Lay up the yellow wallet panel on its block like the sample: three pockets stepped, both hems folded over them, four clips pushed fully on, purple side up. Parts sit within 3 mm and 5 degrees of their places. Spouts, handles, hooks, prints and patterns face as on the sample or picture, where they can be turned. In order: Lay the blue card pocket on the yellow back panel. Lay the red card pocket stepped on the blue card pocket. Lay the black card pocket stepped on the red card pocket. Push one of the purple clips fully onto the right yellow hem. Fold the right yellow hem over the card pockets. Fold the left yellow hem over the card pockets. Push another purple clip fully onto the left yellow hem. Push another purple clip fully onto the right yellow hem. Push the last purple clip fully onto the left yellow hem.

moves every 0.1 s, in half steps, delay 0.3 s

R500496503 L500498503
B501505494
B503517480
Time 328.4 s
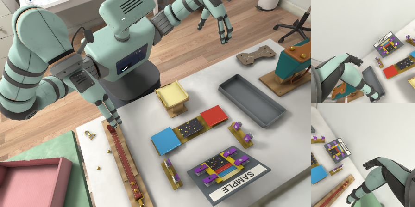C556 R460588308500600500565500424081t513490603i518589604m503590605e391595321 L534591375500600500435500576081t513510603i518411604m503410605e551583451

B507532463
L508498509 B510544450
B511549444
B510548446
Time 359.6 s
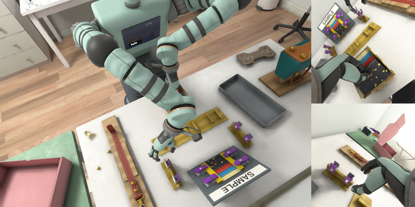C556 R491659301508598485410501456047t513510605i517569605m503569606e452580353 L498658375482592534454462580000t513465604i518456605m504455605e558578407

L499500504
hold
hold
R500500497t500506500i500495500m500495500 L496500507486500491500t500495498i499505498m500503499
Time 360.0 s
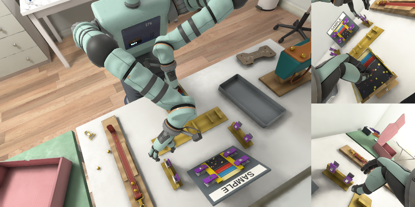C556 R491659301508598485410501456047t513510605i517569605m503569606e452580353 L498660375487597523452474584000t513465604i518456605m504455605e555577406

R501506493 L496502510473502484500t499500500i500501500m500501500
R504514490i500495500m500495500 L496500510470502481500t500501500i500499500m500499500
R509522486t500505500i500495500m500494500 L497498508472500486500t500502500i500498500m500498500
R509524486t500504500i500495500m500494500e504550487 L499498504483500491500t500502500i500498499m500498499
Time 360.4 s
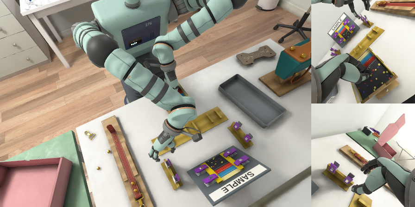C556 R491659300508598485410500456043t513512605i517567605m503567606e453582353 L498661375491598516451482586000t513465604i517456605m504454605e551575405

R506522489t500504500i500495500m500494500 L500500500494500497500t500503500i500498499m500498499
R501516493t499504500i500495500m500494500 L501500496t500511500i500491499m500492499e511512497
R501510499t499504500i500495500m500494500 L503498497t501519500i500484499m500485499
R501504501t500505500i500495500m500494500 L503498497t501527500i500477499m500480500
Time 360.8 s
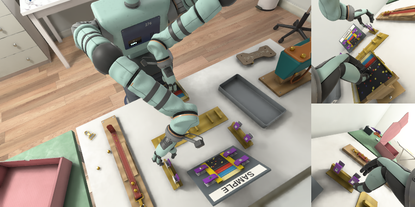C556 R493665297508599485410501456030t513518605i517561605m503560606e454590351 L498661375499600500451500587002t512467604i518452605m504451605e545572404

Rt500505500i500495500m500494500 L501496499t501528499
Rt500505500i500495500m500499500 L499492501t501523498i500492501m500492501
Rt500505500i500499500m500500499 L499484501t500507500
Rt500505500 L496476501500506500500t499495501i500502501
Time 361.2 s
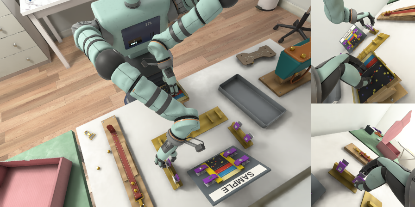C556 R493667296508599485410500456021t513521605i517556605m503555606e455592351 L499661374499600500451500587030t513481604i518438604m504438604e546573403

Rt500505499 L493472501503514500500t499490502m500501500
Rt500502500i500498500m500499500 L487474499506524500500
Rt501508498i500492498m501495499 L482478496508534500500
Rt502516494i500486495m501492497 L479484496511540500500
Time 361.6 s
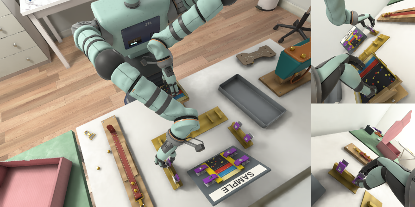C556 R493667296508598485410501456015t513527605i517554606m503555606e455592351 L498658374499600500453500588056t513499604i518430605m504430605e547571405

Rt502522490i499483493m501490496 L475490497511544500500
Ri499485494 L473494496513544501500
L473496496513544501500
R497490503 L477494497510542501500
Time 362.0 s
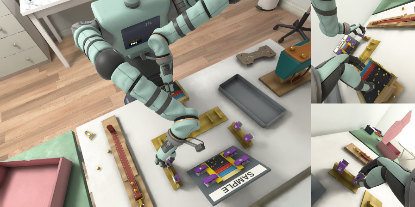C556 R493667296508598485410501456012t513529605i518553605m504553605e455592351 L495654373500600506475494597048t513491605i518430605m504431605e552573407

R497482503i500487495 L479494498507536501500
R496470510501500496500 L482496499507532501500
R490464516504500490500 L483496500507528501500
R482460527510500482500 L486502500506520500500
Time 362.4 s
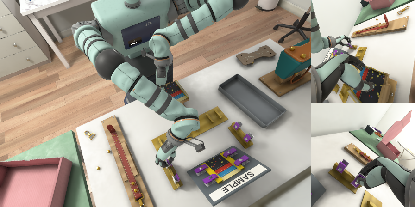C556 R493666296508598485410501456006t513532603i517550604m504551604e454590351 L489653372504599515511484598048t513491605i518431605m504431605e557579406

R472462542514500472500 L489508500503514500500
R463470559519500462500 L494516500
R459480572524500456500 L499522501
R459492580526500452500 L503518506500500500500
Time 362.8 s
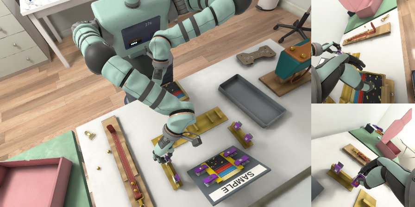C556 R491659300519598489411512456006t513532603i519550604m504551604e443578349 L486654372507598519529480594048t513491605i518431605m504431605e557582405

R459502583526500452500 L508512509
R461508583526498452500t503519492e383506495 L514502509
R464510580524498453500e387520500 L518496510
R466510576524500456500 L520496511
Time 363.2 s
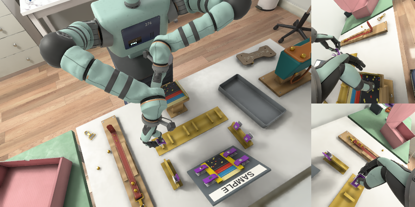C556 R484656317551586504422548461006t513532603i519550604m504551604e416571347 L486658372507598519531479593048t513491605i518431605m504431605e558586405

R467512575523500458500 L518500513
R470512572523498458500 L514502509
R476514572523498458500 L510502507
R478518572523498458500 L506502506
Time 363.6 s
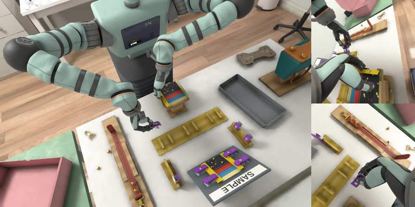C556 R477658334576562518444578471006t513532603i519550604m504551604e392577348 L490658374507598519531480593048t513491605i518431605m504431605e562586407

R481520575524498456500 L504502504
R487520572524500456500 Lm499500500
R493520564521500459500
R496518552516500468500 Li500501500
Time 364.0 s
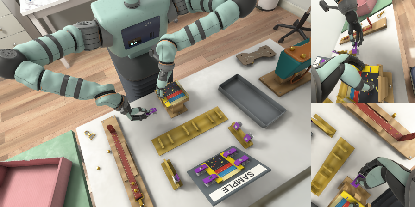C556 R472661350591531527472595485006t513532603i519550604m504551604e375587351 L491659375507598519531480593048t513491605i518430605m504431605e563586408

R498516541513500473500
R501510533510500482500 Lm501500500
R500506523507500487500 Li499501500
Rt504519492
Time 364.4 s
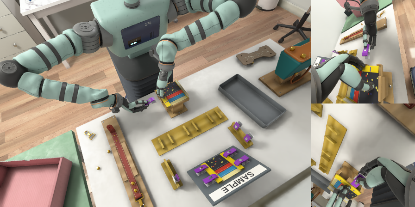C556 R471663361596503529497600498006t513532603i519550604m504551604e369597353 L491659375507598519531480593047t513491605i518430605m503431605e564586408

Li499501500
hold
hold
Li500502501
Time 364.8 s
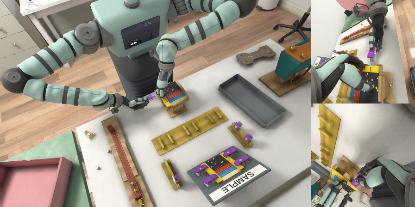C556 R471665365595491529508600504006t513532603i519550604m504551604e364607355 L491659375507598519531480593047t513491605i518430605m504431605e564586408

hold
R504496504
hold
R503498503
hold
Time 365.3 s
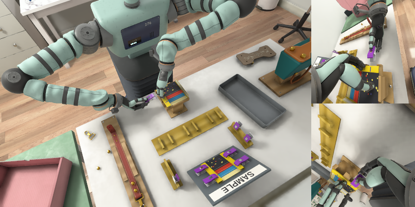C556 R471665365595491529508600504006t514532604i519550604m504551604e364607355 L491659375507598519531480593047t513491605i518431606m504431605e564586408

Li499501499
hold
R506496506
R510496507
